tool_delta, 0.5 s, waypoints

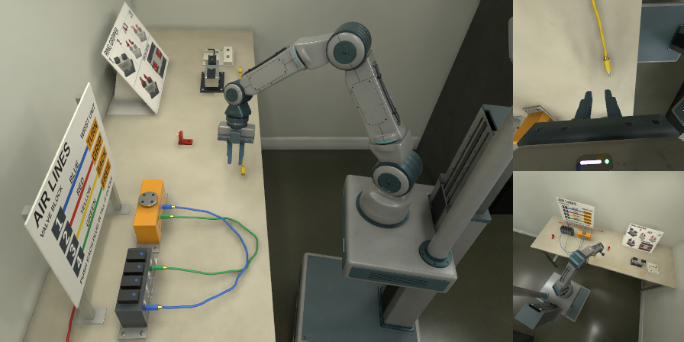R -37 897 929, -4 95 -32, 100 1 -9, 24. Base. Camera 976, 3 71 70, 100 -4 0

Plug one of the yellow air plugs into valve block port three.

R531523505494500484500 B500500500
